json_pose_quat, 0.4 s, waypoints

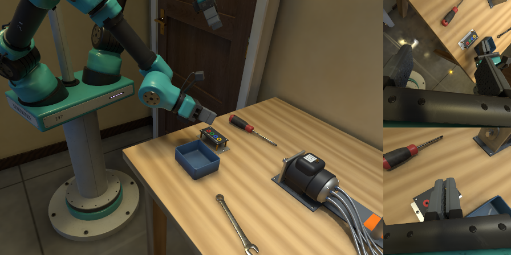R 738 33 104, 73 54 -42, 67 -69 29, 3. L 572 260 324, 59 -4 -80, 39 -86 33, 94. Camera 1091 -557 521, -48 68 -56, 78 62 7
{"right": {"position": [0.738, 0.033, 0.104], "rotation": [0.083, -0.748, -0.388, -0.532], "gripper": 0.003}, "left": {"position": [0.572, 0.260, 0.324], "rotation": [0.099, 0.918, 0.243, 0.297], "gripper": 0.094}}

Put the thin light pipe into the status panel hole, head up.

{"right": {"position": [0.733, 0.047, 0.092], "rotation": [0.132, -0.731, -0.272, -0.612], "gripper": 0.000}}
